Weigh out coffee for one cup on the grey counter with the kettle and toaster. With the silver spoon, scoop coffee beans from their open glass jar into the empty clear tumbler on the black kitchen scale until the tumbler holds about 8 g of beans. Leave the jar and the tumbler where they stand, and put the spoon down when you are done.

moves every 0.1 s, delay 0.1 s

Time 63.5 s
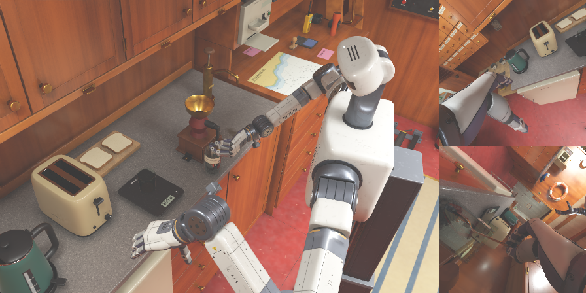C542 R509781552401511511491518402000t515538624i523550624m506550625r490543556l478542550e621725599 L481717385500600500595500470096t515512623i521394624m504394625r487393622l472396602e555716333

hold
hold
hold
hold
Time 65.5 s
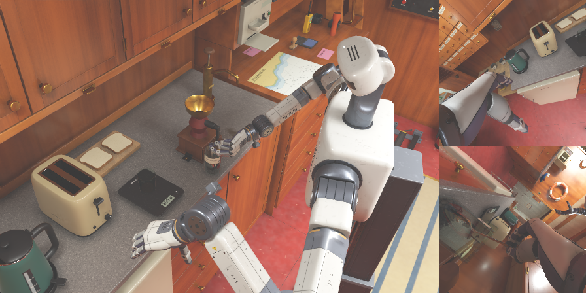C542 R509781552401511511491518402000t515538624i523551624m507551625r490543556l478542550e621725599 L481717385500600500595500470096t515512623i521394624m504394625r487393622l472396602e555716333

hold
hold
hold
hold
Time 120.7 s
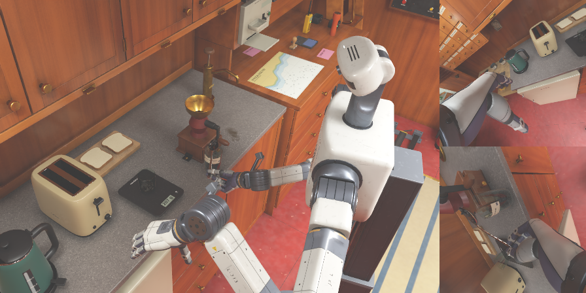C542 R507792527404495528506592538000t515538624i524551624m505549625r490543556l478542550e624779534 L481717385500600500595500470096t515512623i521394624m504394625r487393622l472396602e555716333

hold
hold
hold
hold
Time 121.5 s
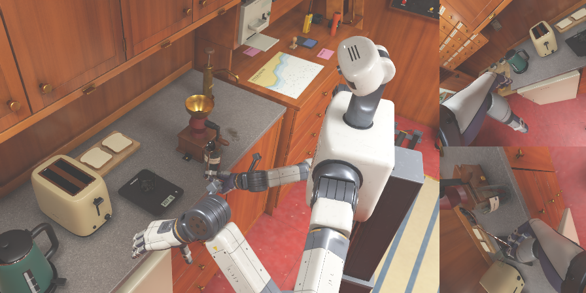C542 R503792524404494526505592538000t515538624i524551624m505549625r490543556l478542550e618780534 L481717385500600500595500470096t515512623i521394624m504394625r487393622l472396602e555716333

R462500476499496500500e451494507
R463500476499496500500
R463500476499496500500
R462500475499495500500
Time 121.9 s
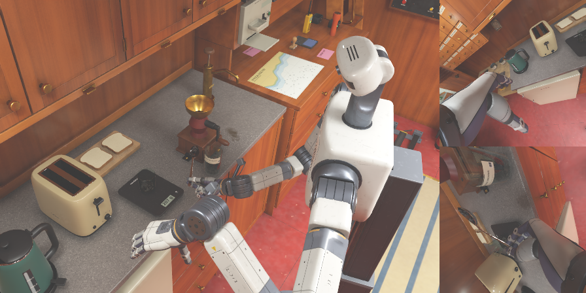C542 R488793515403494521502593537000t515538625i524551624m506550625r490543556l478542550e600778536 L480717385500600500595500470096t515512623i521394624m504394625r487393622l472396602e555716333

R462500475499495500500
R462500476499495500500
R462500476499496500500
R462499476499496500500
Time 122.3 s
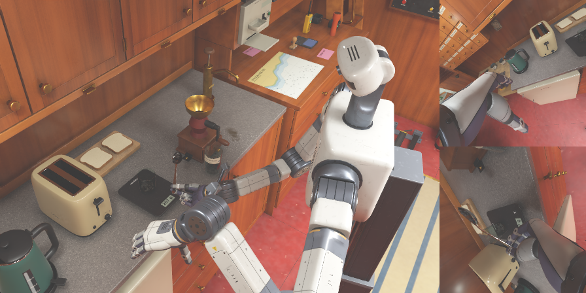C542 R473793505401494516500593536000t515538625i524551624m506550625r490543556l478542550e587776529 L481717385500600500595500470096t515512623i521394624m504394625r487393622l472396602e555716333

R463499475499496500500e463483487
R463499476499496500500e459479494
R467497479496496500500e462478499
R473494483493497500500e469480500
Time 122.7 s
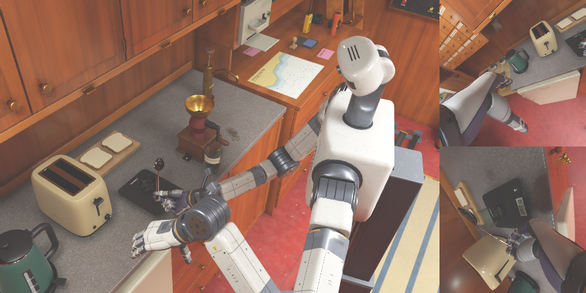C542 R458792495401494511498594534000t515538625i524551624m506550625r490543556l478542550e572770523 L481717385500600500595500470096t515512623i521394624m504394625r487393622l472396602e555716333

R481489487489497500500e478483505
R488485492486498500500e484487511
R494482497483499499500e490491517
R498479500481500499500e496495517
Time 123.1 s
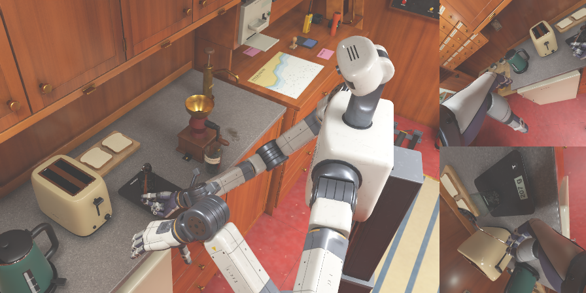C542 R450789490400495508496597522000t515538625i524551624m506550625r490543556l478542550e563763525 L480717385500600500595500470096t515512623i521394624m504394625r487393622l472396602e555716333

R499479502480500499500
R499479504479500499500
R499480505479500499500
R499481507480500498500
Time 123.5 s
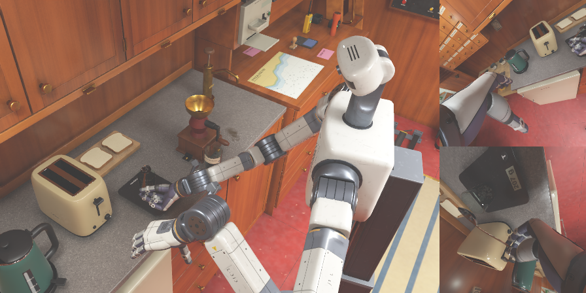C542 R449782490400498509498600496000t515538625i524551624m506550625r490543556l478542550e562762530 L481717385500600500595500470096t515512623i521394624m504394625r487393622l472396602e555716333

R497482508480501497500
R496482510480501496500
R495483511480502496500
R494484512480502495500
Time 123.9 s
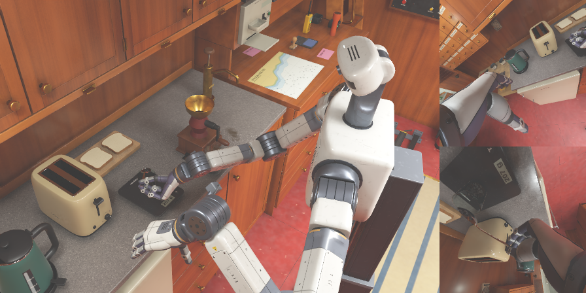C542 R448775493401505510502595469000t515538625i524551624m506550625r490543556l478542550e562761535 L481717385500600500595500470096t515512623i521394624m504394625r487393622l472396602e555716333

R494485513480502495500t500514494i497493497e495492513
R493485513480502495500e493489518
R493487515480502495500e494489518
R492489517481503495500e494489517
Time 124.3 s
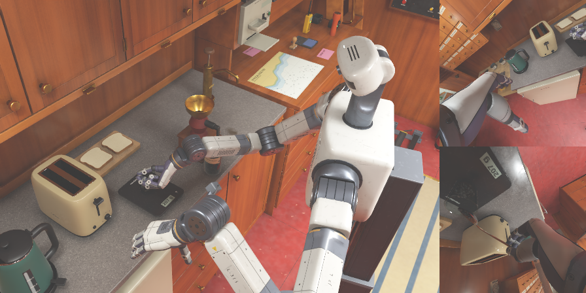C542 R446769497402514510506583445000t515538624i523552624m506550625r490543556l478542550e561758540 L481717385500600500595500470096t515512623i521394624m504394625r487393622l472396602e555716333

R491490518481503495500e495488518
R491490518480504495500e495489515
R491490518480504495500
R491491518480503495500e497491511
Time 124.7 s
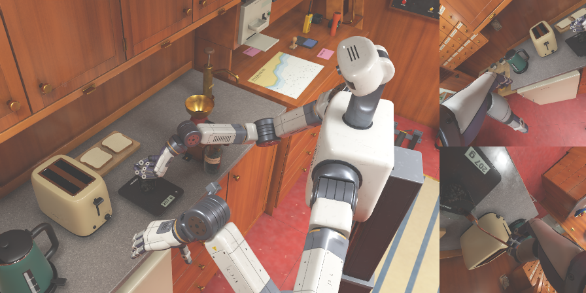C542 R443765504403524509509565425000t515538624i523552624m506550625r490543556l478542550e559754546 L481717385500600500595500470096t515512623i521394624m504394625r487393622l472396602e555716333

R491491519480503495500t499513496e496488514
R491491519480504495500e496490512
R492492520481504495500
R492494520481504495500
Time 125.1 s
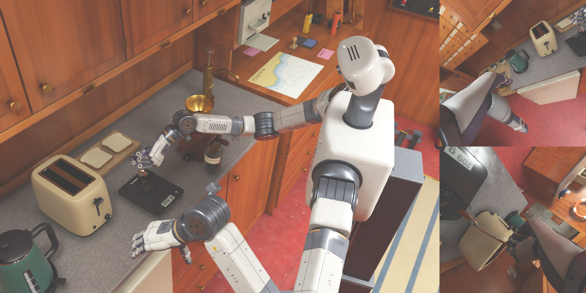C542 R440762511406533507508543410000t514538624i522551624m506550625r490543556l478542550e557750551 L481717385500600500595500470096t515512623i521394624m504394625r487393622l472396602e555716333

R492495521481505496500
R492495520480505496500
R493494520480505496500
R494492521481505496500
